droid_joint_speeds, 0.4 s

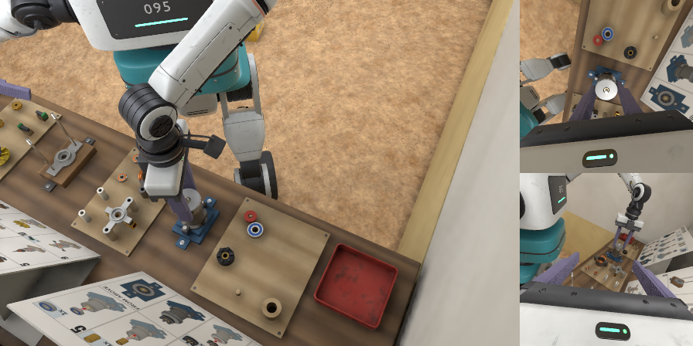R joints -21 59 53 118 -42 91 -57, 304 -285 223, 20 91 -36, 98 -17 11, 128. L joints 130 1 -129 86 -42 65 138, 450 0 95, 0 0 -100, 98 -18 0, 50. Torso joints 254. Camera 842 119 788, -53 3 -85, 14 99 -6

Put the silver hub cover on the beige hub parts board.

[0.00, 0.00, 0.00, 0.00, 0.00, 0.00, 0.00, 0.00, 0.10, 0.04, 0.07, -0.06, 0.07, 0.16, -0.02, 0.69, 0.000]
